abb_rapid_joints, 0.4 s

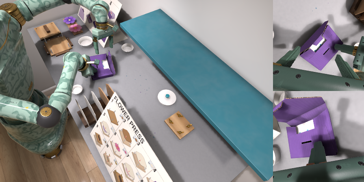R joints 95 16 -86 103 -141 79 55, 532 73 43, 32 42 -85, 28 -90 -34, 0. L joints 109 42 -86 89 -106 99 -23, 586 170 122, 2 -32 -95, -65 -72 23, 99. Torso joints 189. Base. Camera 729 -615 870, 4 55 -83, 100 -1 5
T_ROB_R: MoveAbsJ [94.9,16.2,-86.2,103.3,-140.8,78.7,54.8], vmax, fine, tool0;
T_ROB_R: g_MoveTo 0.0;
T_ROB_L: MoveAbsJ [109.5,42.0,-85.9,89.3,-105.6,98.6,-23.2], vmax, fine, tool0;
T_ROB_L: g_MoveTo 98.6;
Set_torso [188.8];
Set_base [0.0,0.0,0.0];

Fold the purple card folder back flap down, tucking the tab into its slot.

T_ROB_R: MoveAbsJ [94.8,16.1,-86.2,103.2,-140.8,78.7,54.7], vmax, fine, tool0;
T_ROB_L: MoveAbsJ [106.7,42.7,-85.3,89.4,-101.5,94.3,-51.6], vmax, fine, tool0;
T_ROB_L: g_MoveTo 95.6;
